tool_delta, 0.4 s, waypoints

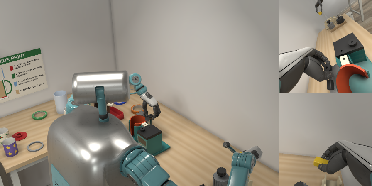R 392 930 1124, -12 75 65, 91 -17 37, 19, tips 16 29 124, 21 63 126, 4 63 126. L 10 1010 1611, -2 100 2, -87 -2 49, 27, tips 17 -26 125, 25 -67 126, 6 -69 125. Base. Camera 1172, -2 47 88, 100 5 0

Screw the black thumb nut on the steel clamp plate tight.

R499500500500500500485t502516496i499491497m500495498 L500499500501501416504t499502499i499497500m500500500 B500500500
